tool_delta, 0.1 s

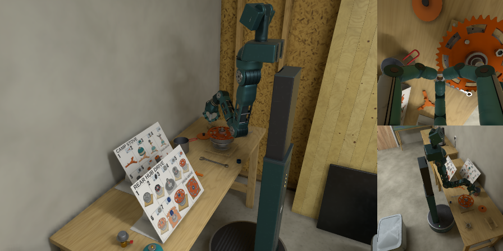R 133 785 1742, -8 99 15, 75 16 -64, 12, tips 0 -15 135, 12 7 135, -13 7 136. Base. Camera 996, -1 42 91, 100 2 0

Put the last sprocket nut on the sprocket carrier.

R532512513492499516488t500503498i495496496m505495496 B500500500
